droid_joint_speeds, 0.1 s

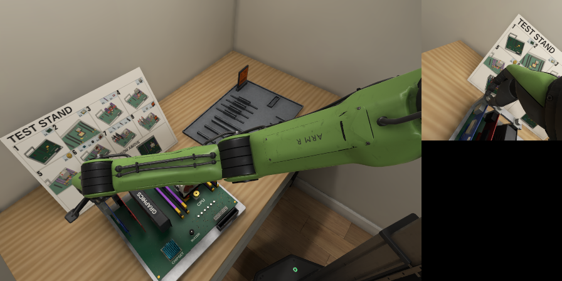R joints 25 32 63 -67 53, 557 -516 112, 0 0 -100, 48 -87 0, 0, tips 7 37 125, 24 53 125, 6 45 70, -10 41 63. Torso joints 847. Base. Camera 390 -117 730, -25 -57 -78, -91 41 0

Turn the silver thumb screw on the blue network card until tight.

[-0.01, 0.00, 0.02, -0.01, 0.00, 1.00, 0.008, 0.012, -0.007, -0.019, -0.003, -0.015, 0.000, 0.000, 0.000, 0.000, 0.000, 0.000, 0.000, 0.000, 0.000, 0.00]
